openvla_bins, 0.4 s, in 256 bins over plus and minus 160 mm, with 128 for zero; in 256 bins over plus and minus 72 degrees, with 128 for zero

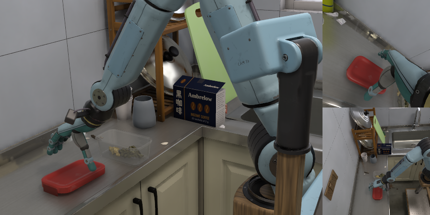R -232 137 1173, -6 94 34, -82 -24 51, 96, tips 15 -25 116, 21 118 117, 4 118 118, -12 118 115, -28 115 94. Camera 582, -3 -94 -34

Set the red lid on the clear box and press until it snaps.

128 146 135 126 129 126 255 128 126 126 128 126 129 128 126 130 128 126 130 128 126 130
